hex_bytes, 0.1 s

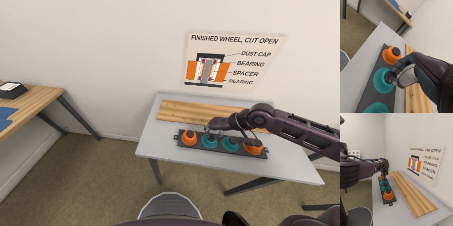R 186 441 256, 0 100 1, -90 -1 43, 15, tips 12 25 104, 20 53 105, 5 52 104, -8 34 55, -18 33 50. Base. Camera 1363, 0 75 66, 100 0 0

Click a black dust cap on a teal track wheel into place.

8007FF80980D816801D28800800800800800800800800800800800800800800800800800800
